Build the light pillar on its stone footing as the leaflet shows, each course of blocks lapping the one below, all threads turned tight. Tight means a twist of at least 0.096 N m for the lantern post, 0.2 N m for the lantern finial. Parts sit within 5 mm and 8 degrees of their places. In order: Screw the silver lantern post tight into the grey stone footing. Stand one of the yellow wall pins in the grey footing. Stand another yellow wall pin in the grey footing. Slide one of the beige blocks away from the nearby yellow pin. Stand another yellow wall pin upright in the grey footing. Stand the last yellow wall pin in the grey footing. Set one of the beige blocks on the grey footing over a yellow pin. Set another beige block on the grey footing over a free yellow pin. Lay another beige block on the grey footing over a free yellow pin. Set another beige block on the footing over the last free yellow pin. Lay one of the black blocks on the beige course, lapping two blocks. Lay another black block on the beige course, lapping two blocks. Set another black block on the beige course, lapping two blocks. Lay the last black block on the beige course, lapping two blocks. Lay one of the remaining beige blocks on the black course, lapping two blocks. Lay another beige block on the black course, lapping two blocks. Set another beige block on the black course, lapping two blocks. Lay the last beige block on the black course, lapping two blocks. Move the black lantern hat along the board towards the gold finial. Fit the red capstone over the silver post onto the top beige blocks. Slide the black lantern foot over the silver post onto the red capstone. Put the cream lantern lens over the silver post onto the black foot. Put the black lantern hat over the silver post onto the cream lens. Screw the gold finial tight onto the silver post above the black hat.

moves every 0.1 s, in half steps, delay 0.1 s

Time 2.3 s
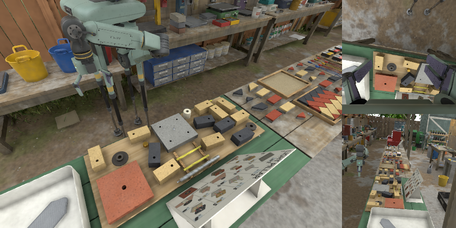C544 R418606393500600500574500567120e486577442

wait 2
R502500501 B500500499
R506500502500498500500 B501501497
R507500503 B502501495
R509500504500498500500 B502501493
R510500502500498500500 B502501492
R511500505500496500500 B502502491
R515500506500496500500 B503503490
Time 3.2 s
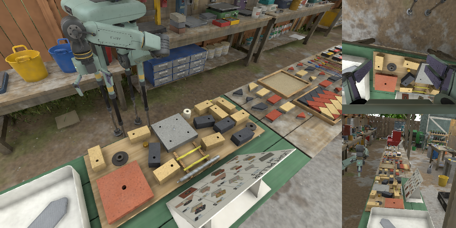C544 R418606393500600500575500567120e487577441

R517500505500494500500 B503503488
R517500505500494500500 B504502487
R518500508500494500500 B504502486
R520500509500494500500 B504503484
R525500508500494500500 B505504483
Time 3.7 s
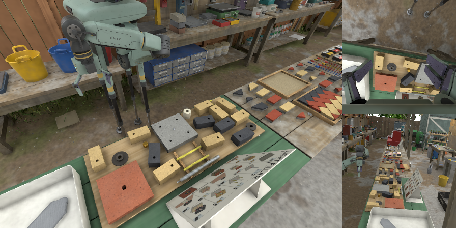C544 R418606393500600500574500567120e488578440

R525500508500494500500 B505504482
R527500509500492500500 B506504481
R528500510500492500500 B506504480
R530500511501492498500 B506504479
R530502511503492499500 B506504478
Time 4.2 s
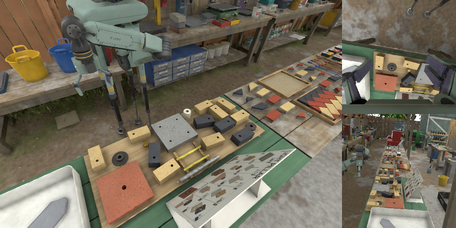C544 R418606393500600499574501567120e490579437

R529500512502490501500 B506504477
R529500512500490500500 B506505476
R532500511500490500500 B507505476
R532500511500492500500 B507505476
R534500512500490500500 B507505476
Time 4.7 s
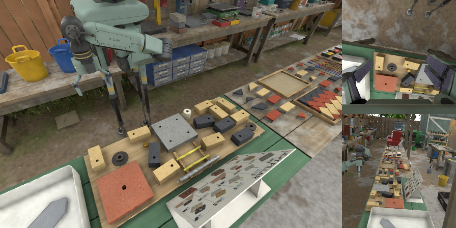C544 R417606393500600500574501567120e491580433

R534500512500490500500 B507505475
R535498515501490498500 B507505474
R536500513501490498500 B507505474
R534500512500490500500 B507505475
R534500512500490500500 B507505475
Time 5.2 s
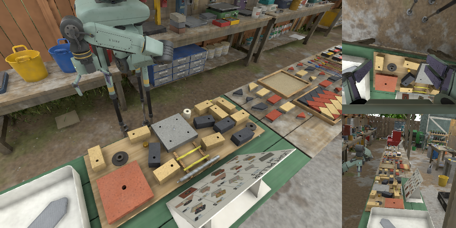C544 R417606393500600500574500567120e492581430

R534500512500490500500 B507505475
R532500511500490500500 B507505475
R533500514500490500500 B508505475
R534500512503492499500 B507505476
R532500511503492499500 B507505476
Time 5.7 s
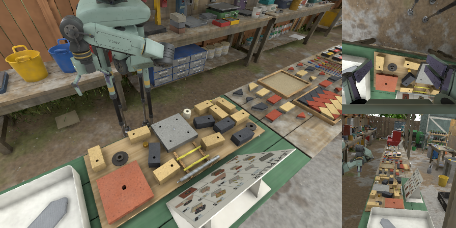C544 R417606393500600499575501567120e492582427

R529500512500492500500 B506504477
R529500512500490500500 B506504478
R528500510500492500500 B506504479
R527500509500492500500 B506504479
R527500509500492500500e519500523 B506504480
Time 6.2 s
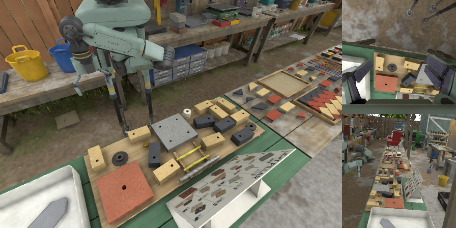C544 R417606393500600500575500566120e492584424

R525500508500492500500e518498525 B505504482
R525500508500494500500 B505504483
R523500507500494500500 B504503484
R518500508501494498500 B504503485
R517500507501494498500 B504503486
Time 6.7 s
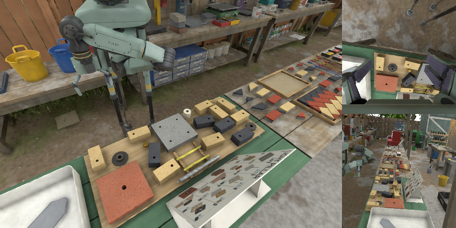C544 R417606393500600500575501566120e493585421

R517500505500496500500 B504503487
R516500504500496500500 B503502489
R513500505500496500500 B502502491
R511498505 B502501492
R510500502500498500500 B502501493
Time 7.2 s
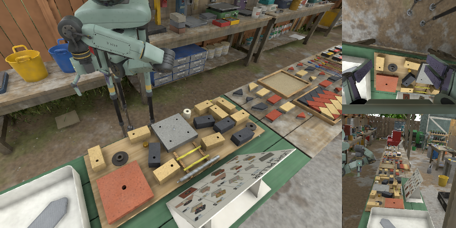C544 R416606393500600500575500566120e492586420

R506500500 B502501495
R504500502500498500500 B501501497
B500501498
hold
hold
